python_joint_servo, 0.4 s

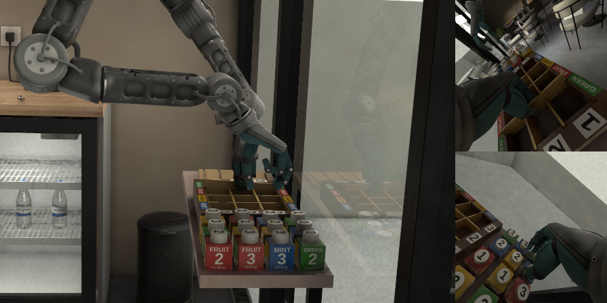R joints -31 22 3 119 22 -50 -3, 358 -303 166, 0 0 -100, 99 17 0, 42, tips 15 18 124, 24 75 125, 6 76 125, -10 40 66. L joints 43 33 -97 81 92 -28 -68, 356 56 59, 4 -2 -100, 14 99 -2, 0, tips 16 -38 125, 24 -55 125, 6 -52 125, -10 -43 56. Torso joints 610. Base. Camera 116 -1829 582, 10 97 -22, 99 -10 4
right.servo_j([-0.548, 0.379, 0.060, 2.073, 0.387, -0.869, -0.051])
right.gripper.move(0.042)
right.move_thumb(0.015, 0.018, 0.124)
right.move_index(0.024, 0.075, 0.125)
right.move_middle(0.006, 0.076, 0.125)
right.move_ring(-0.010, 0.040, 0.066)
left.servo_j([0.748, 0.580, -1.691, 1.419, 1.601, -0.492, -1.194])
left.gripper.move(0.000)
left.move_thumb(0.016, -0.038, 0.125)
left.move_index(0.024, -0.055, 0.125)
left.move_middle(0.006, -0.052, 0.125)
left.move_ring(-0.010, -0.043, 0.056)
torso.move(0.610)
base.move(0.000, 0.000, 0.000)

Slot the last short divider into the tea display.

right.move_thumb(0.015, 0.019, 0.125)
right.move_middle(0.006, 0.075, 0.125)
left.servo_j([0.756, 0.570, -1.711, 1.403, 1.628, -0.479, -1.213])
left.move_thumb(0.014, -0.050, 0.121)
left.move_index(0.023, -0.050, 0.123)
left.move_middle(0.006, -0.046, 0.122)
